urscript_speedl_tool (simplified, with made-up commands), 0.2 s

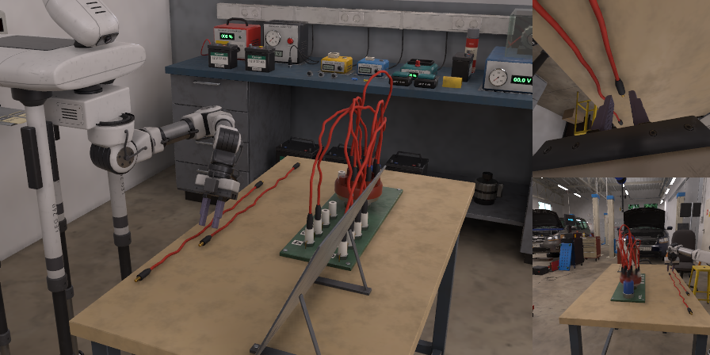R -150 694 1500, -20 87 -44, 91 1 -41, 27. Base. Camera 1566, 0 35 94, 100 0 0

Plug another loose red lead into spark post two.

speedl(in_tool([0.009, -0.003, 0.080, 0.00, 0.00, 0.00]), a=5)
rq_move(191)
set_base([0.000, 0.000, 0.00])
